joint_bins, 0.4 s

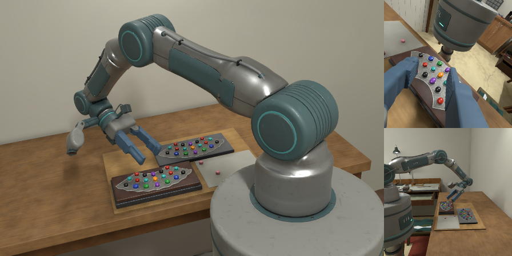R joints -48 71 62 1 107 -6, 350 357 100, -60 -63 -49, -76 64 11, 54. Torso joints 290. Base. Camera -724 154 755, 88 5 -47, 1 -100 -8

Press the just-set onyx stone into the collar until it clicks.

118 98 156 137 130 136 255 128 128 128 128
